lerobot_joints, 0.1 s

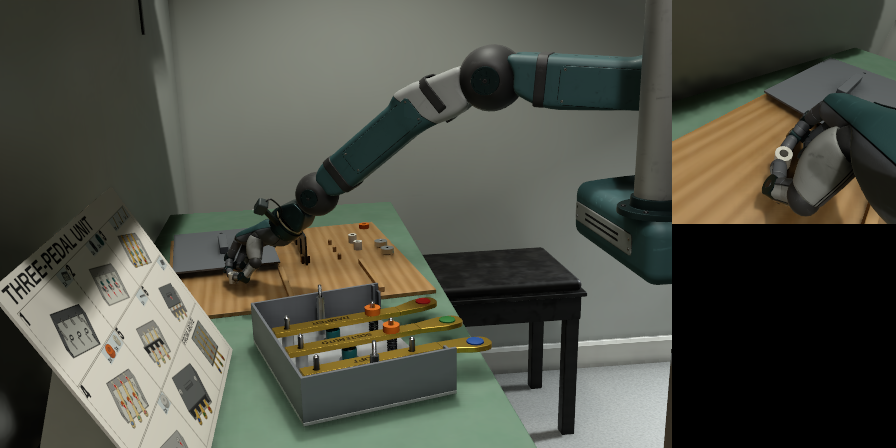R joints -63 77 52 3 47, 393 733 803, -25 49 -84, 89 45 0, 5, tips 19 32 106, 18 60 108, 7 44 66. Torso joints 640. Base. Camera -915 609 1261, 96 -5 -27, -7 -100 -4
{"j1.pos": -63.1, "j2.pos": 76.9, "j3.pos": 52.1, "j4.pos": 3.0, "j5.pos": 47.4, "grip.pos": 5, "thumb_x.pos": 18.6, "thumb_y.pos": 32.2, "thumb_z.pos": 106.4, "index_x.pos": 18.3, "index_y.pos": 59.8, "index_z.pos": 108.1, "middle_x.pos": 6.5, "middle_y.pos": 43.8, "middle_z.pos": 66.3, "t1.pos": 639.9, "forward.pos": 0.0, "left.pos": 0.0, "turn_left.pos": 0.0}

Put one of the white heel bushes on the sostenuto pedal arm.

{"j1.pos": -64.7, "j2.pos": 69.6, "j3.pos": 63.2, "j4.pos": -0.8, "j5.pos": 47.3, "grip.pos": 0, "thumb_x.pos": 17.6, "thumb_y.pos": 35.2, "thumb_z.pos": 105.4, "index_x.pos": 19.1, "index_y.pos": 54.5, "index_z.pos": 105.8, "middle_x.pos": 6.5, "middle_y.pos": 43.8, "middle_z.pos": 65.2, "t1.pos": 639.9, "forward.pos": 0.2, "left.pos": 0.0, "turn_left.pos": 0.0}
